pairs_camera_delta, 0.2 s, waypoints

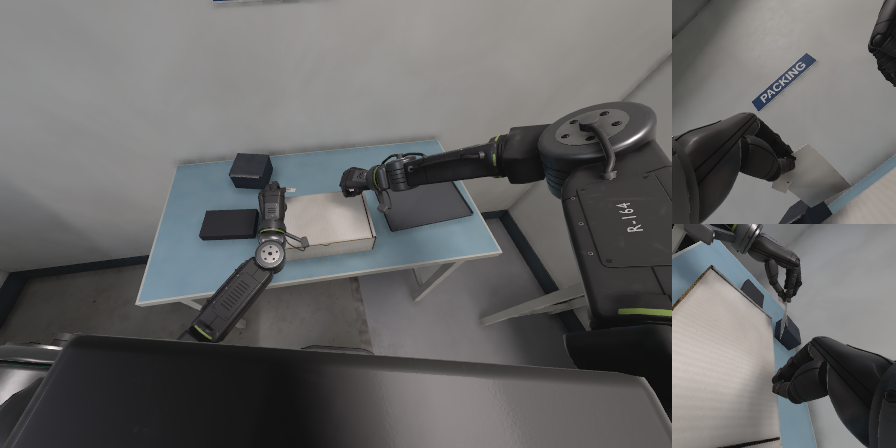R 36 -88 695, -12 28 95, -93 -38 0, 0, tips 12 35 104, 18 43 106, 4 41 105, -11 42 103, -24 69 92. L -150 -93 657, -5 -50 87, 2 87 50, 0, tips 12 -35 104, 18 -41 105, 3 -43 105, -10 -40 101, -23 -40 92. Base. Head 4 58. Camera 679, 0 -53 -85

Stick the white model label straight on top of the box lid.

R: position x=+0 y=+0 z=+0 thumb thumb_x=+1 thumb_y=+4 thumb_z=-1 index index_x=+0 index_y=-3 index_z=-1 middle middle_x=+0 middle_y=-1 middle_z=+0 ring ring_x=+0 ring_y=+1 ring_z=+0 little little_x=+0 little_y=+0 little_z=+0 | L: position x=+62 y=+33 z=-21 rotation rx=+1.4 ry=-1.3 rz=-2.1 thumb thumb_x=+3 thumb_y=-19 thumb_z=-9 index index_x=-2 index_y=+13 index_z=-6 middle middle_x=+1 middle_y=+7 middle_z=-4 ring ring_x=+0 ring_y=+0 ring_z=-1 little little_x=+0 little_y=+0 little_z=+0
